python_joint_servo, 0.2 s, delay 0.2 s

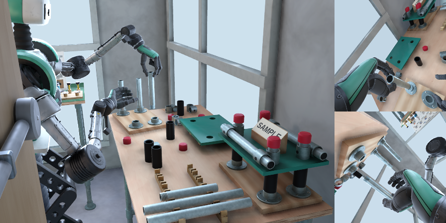R joints 34 18 -72 116 -33 -33 -31, 423 178 178, 97 22 7, -22 97 -5, 44, tips 15 17 124, 21 76 125, 4 76 125, -13 76 122, -28 79 109. L joints 64 54 -34 104 73 -87 8, 526 237 268, -1 0 -100, -88 48 1, 19, tips 15 -29 124, 24 -63 125, 6 -62 125, -10 -43 55, -22 -41 51. Torso joints 293. Base. Camera 183 -1182 566, 27 91 -32, 96 -29 -3
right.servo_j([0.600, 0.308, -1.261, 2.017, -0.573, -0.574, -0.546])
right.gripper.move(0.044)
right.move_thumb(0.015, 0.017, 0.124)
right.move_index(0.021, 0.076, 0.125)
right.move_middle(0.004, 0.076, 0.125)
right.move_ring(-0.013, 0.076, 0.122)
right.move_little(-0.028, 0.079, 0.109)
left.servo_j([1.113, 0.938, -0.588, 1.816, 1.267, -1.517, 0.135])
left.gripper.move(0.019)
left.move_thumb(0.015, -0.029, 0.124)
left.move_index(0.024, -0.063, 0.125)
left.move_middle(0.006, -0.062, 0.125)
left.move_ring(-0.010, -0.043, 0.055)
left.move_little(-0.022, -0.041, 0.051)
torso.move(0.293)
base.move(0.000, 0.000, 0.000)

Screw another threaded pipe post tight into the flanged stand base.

right.servo_j([0.599, 0.306, -1.262, 2.016, -0.574, -0.575, -0.546])
right.move_thumb(0.015, 0.018, 0.124)
left.servo_j([1.132, 0.921, -0.586, 1.735, 1.298, -1.516, 0.027])
left.gripper.move(0.004)
left.move_thumb(0.016, -0.052, 0.116)
left.move_index(0.022, -0.051, 0.121)
left.move_middle(0.006, -0.050, 0.120)
left.move_ring(-0.010, -0.044, 0.055)
